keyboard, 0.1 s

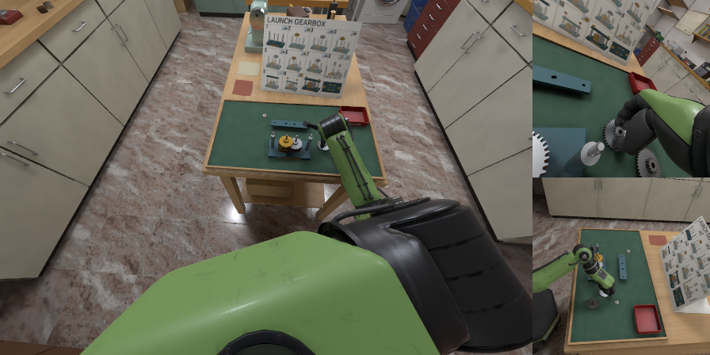R 248 608 473, 0 100 0, 57 0 82, 21, tips 14 29 124, 24 64 125, 6 66 125, -11 42 57. Base. Camera 639, 0 89 45, 100 0 0

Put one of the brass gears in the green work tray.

> r8 e1 ring 0 0 2
